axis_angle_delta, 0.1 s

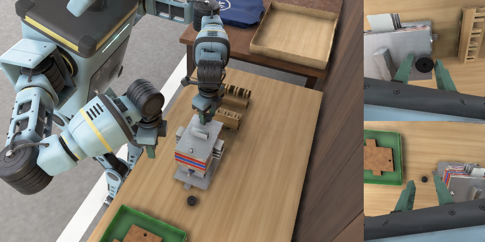R 422 -285 273, 0 -1 -100, -28 96 0, 37. L 506 -46 190, 1 0 -100, 33 94 0, 41. Base. Camera 714 -720 1005, -27 59 -77, 92 39 -2

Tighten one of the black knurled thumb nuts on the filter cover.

right position: 0.0 0.0 0.0
left position: 0.0 0.0 0.0; rotation: -0.01 0.02 1.00 28.2
base: 0.0 0.0 0.0
